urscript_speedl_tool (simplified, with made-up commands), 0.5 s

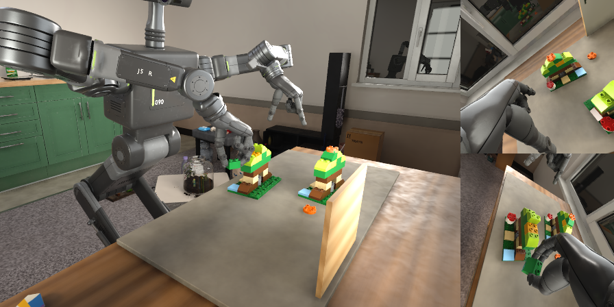R 8 254 719, 0 100 -1, 88 1 47, 25, tips 15 27 124, 23 68 125, 5 68 125, -10 44 56, -22 42 51. L 182 192 942, 0 100 0, -84 0 54, 71, tips 15 12 123, 15 -104 124, 7 -44 74, -10 -40 66, -21 -40 59. Base. Camera 1117, 0 31 95, 100 -1 0

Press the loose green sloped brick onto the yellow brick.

right: speedl(in_tool([0.012, 0.062, -0.054, -0.01, 0.01, -1.24]), a=5)
right: rq_move(227)
right: set_thumb([0.000, 0.000, 0.000])
right: set_index([0.000, 0.000, 0.000])
right: set_middle([0.000, 0.000, 0.000])
right: set_ring([0.000, 0.000, 0.000])
right: set_little([0.000, 0.000, 0.000])
left: speedl(in_tool([0.000, 0.000, 0.000, 0.00, 0.00, 0.00]), a=5)
left: rq_move(68)
left: set_thumb([0.000, 0.000, 0.000])
left: set_index([0.000, 0.000, 0.000])
left: set_middle([0.000, 0.000, 0.000])
left: set_ring([0.000, 0.000, 0.000])
left: set_little([0.000, 0.000, 0.000])
set_base([0.000, 0.000, 0.000])
